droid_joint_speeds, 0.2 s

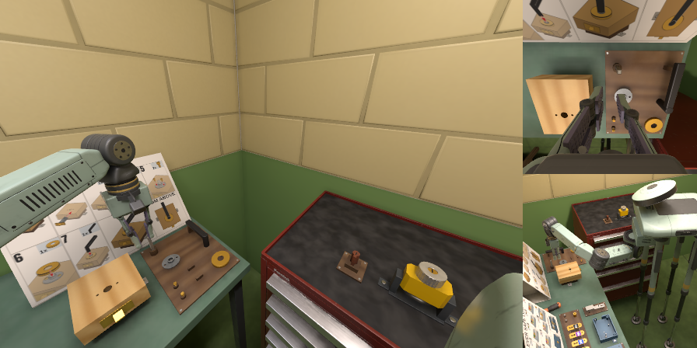R joints -52 112 76 92 66 103 119, 721 12 117, -1 0 -100, 26 -97 0, 22. Torso joints 619. Base. Camera 232 -52 475, 75 -51 -42, -57 -82 0

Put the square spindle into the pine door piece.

[0.38, -0.04, 0.21, -0.57, 0.16, 0.02, 0.25, 0.81, 0.000, 0.000, 0.000, 0.00]
